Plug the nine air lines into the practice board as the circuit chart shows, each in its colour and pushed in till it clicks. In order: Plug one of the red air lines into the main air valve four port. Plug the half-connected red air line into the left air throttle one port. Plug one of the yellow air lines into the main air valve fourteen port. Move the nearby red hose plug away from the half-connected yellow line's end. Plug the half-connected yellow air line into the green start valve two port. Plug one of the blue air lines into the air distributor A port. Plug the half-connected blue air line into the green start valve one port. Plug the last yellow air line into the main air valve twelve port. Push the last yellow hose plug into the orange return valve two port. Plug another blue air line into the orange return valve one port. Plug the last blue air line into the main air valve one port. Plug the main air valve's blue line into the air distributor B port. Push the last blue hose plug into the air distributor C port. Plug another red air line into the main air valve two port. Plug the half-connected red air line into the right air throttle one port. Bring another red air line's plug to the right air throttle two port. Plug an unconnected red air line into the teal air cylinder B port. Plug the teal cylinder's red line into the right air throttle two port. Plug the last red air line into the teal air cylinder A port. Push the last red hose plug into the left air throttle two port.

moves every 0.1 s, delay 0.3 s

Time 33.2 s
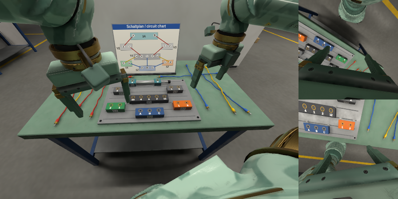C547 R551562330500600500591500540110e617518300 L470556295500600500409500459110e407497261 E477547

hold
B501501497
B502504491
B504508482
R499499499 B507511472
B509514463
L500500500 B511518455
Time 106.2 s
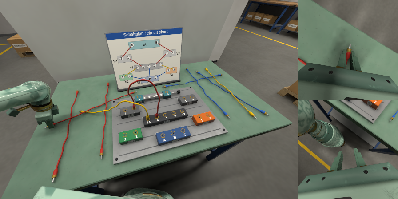C547 R608581259462591518543500590034e622554180 L375622317473595483448500585013e367548262 E506547

L495473504503501495500
L487474509502503496500
L478479520501506499500
L472486529499509502500
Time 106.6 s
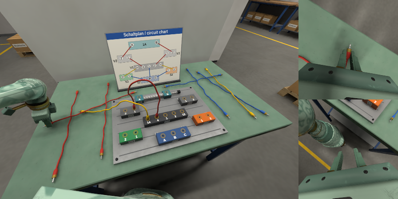C547 R608581259462591518543500590034e622554180 L374617318477596486448500585013e365544259 E506547

L474492537499510504500
L479496542499510504500
L484499545499510504500
L489502546500510505500
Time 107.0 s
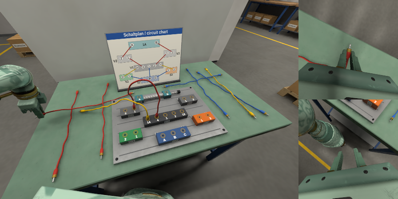C547 R608581259462591518543500590034e623554180 L364609327477597488457501590013e368546265 E506547

L498506542500510505500
L504510536500508504500
L504514523501505503500
L503515510
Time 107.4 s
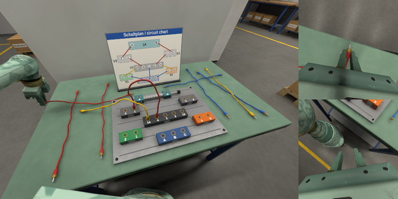C547 R608581259462591518543500590034e623554180 L358609347470595490471501596013e378552282 E506547

L501510502
hold
hold
hold
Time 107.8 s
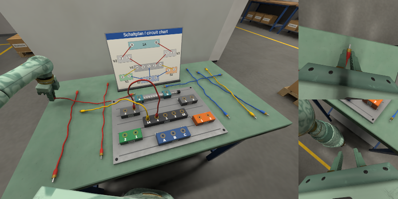C547 R608581259462591518543500590034e622554180 L359614355467594492477500597013e384555288 E506547

L500500500
L500501500
L500505500
L500509500
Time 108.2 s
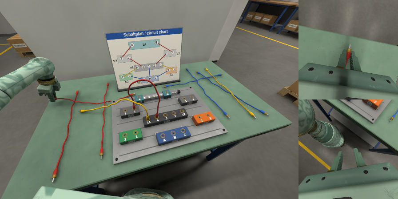C547 R608581259462591518543500590034e622554180 L359615355466594493477499597013e384555288 E506547

L501511500
L500510500
L500506500
hold
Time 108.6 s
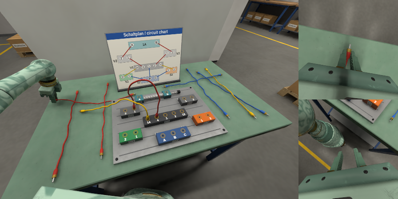C547 R608581259462591518543500590034e622554180 L359618355466594493477499597013e385557288 E506547

hold
hold
L500500499
L500502499
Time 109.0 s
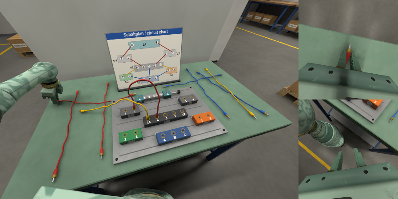C547 R608581259462591518543500590034e622554180 L359620356467594493477499597013e385557289 E506547

L500504500
L500504500
L500504500
L500505500
L500505500
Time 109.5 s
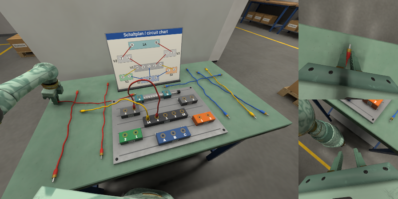C547 R608581259462591518543500590034e622554180 L359622355466594493477499597013e385558289 E506547

L500500500
hold
hold
hold
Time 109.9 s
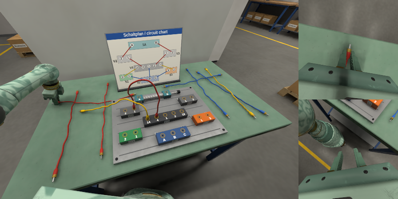C547 R607581259462591518543500590034e622554180 L359622356466594493477499597013e386558289 E506547

hold
hold
L500500499500500500514
hold
hold
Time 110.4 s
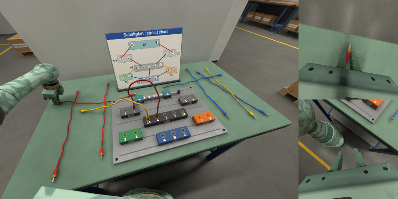C547 R608581259462591518543500590034e622554180 L359622356467594493477499597013e386558289 E506547

hold
L500496500
L500486500
L500476500
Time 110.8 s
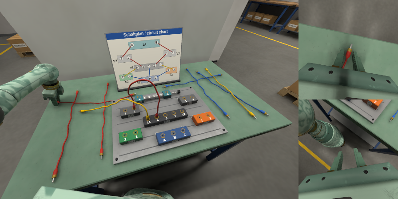C547 R608581259462591518543500590034e622554180 L359622355466594493477499597027e386558289 E506547

L501469499500501500500
L504466498499502501505
L512466496499503502500
L520467493499505503500
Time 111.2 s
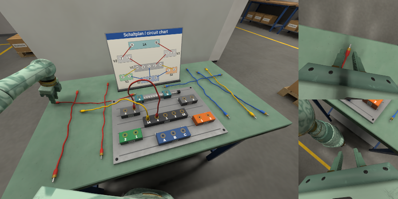C547 R608581259462591518543500590034e622554180 L359613355466594493478499597027e383555288 E506547

L529470489499507505500
L536475487499508506500
L541483485498508506500
L543492485498508506500
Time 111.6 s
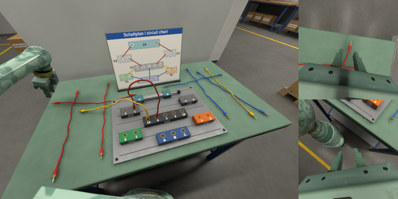C547 R608581259462591518543500590034e623554180 L368598353461592495485499599032e379550284 E506547

L545499485499508505500
L544505484499507505500
L543513484499507505500
L538522486499507505500
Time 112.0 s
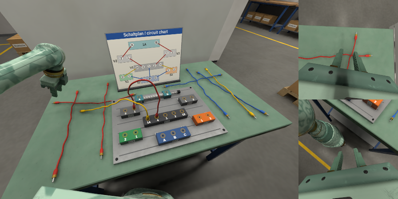C547 R608581259462591518543500590034e622554180 L387594346452588500498499600032e378548283 E506547

L529531489499506504500
L518534493499504502500
L508530496
L503522498500500500500
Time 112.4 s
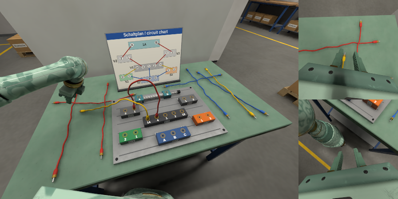C547 R607581259462591518543500590034e622554180 L403603340446584505509500600032e382551287 E506547

L501511499
L500503500
hold
hold
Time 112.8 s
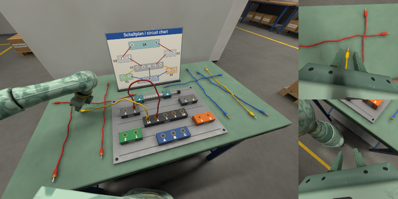C547 R608581259462591518543500590034e622554180 L405613339445583505510501600032e384557287 E506547

L500500500
L500502500
L501504499500499500500
L501505499500498500500
L501506500500498500500
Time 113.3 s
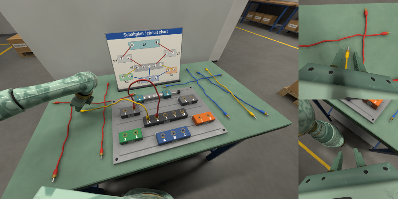C547 R608581259462591518543500590034e622554180 L405613340445584505510501600032e384557287 E506547

L501506500
L500505500500499500500
L500504500500498500500
L500505499
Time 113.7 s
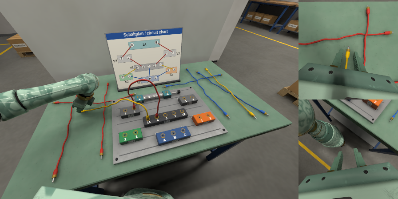C547 R608581259462591518543500590034e622554180 L406616339445584504507501600032e385558288 E506547

L500505499
L500505500
L500505500
L501505500
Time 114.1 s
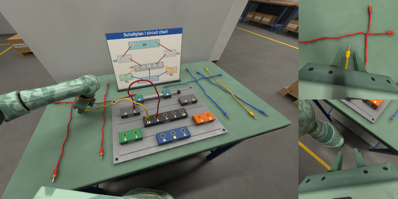C547 R608581259462591518543500590034e622554180 L405618339445583503506501600032e385559288 E506547

L500505500
L500505499
L500505499
L500506500
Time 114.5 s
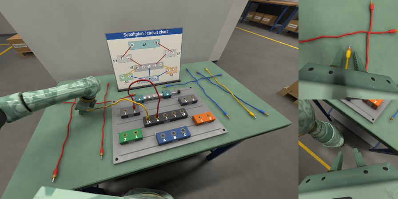C547 R608581259462591518543500590034e622554180 L406621339445583503506501600032e386561288 E506547

L500500500
hold
hold
hold
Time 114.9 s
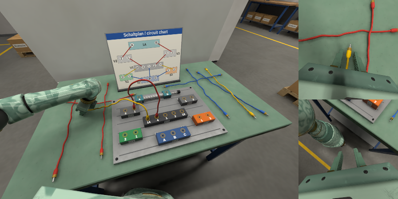C547 R608581259462591518543500590034e622554180 L406622340445583503506500600032e386561289 E506547

hold
hold
L499500500500500500468
hold
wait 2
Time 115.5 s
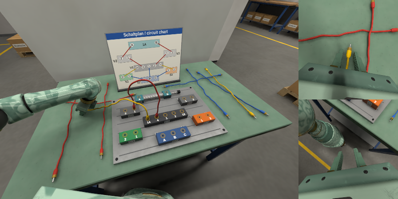C547 R608581259462591518543500590034e622554180 L406622339445584503506501600020e386561288 E506547

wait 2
L501488500500500496500
L502476499500500493500
L506469497500501490500
L512467495500501488500
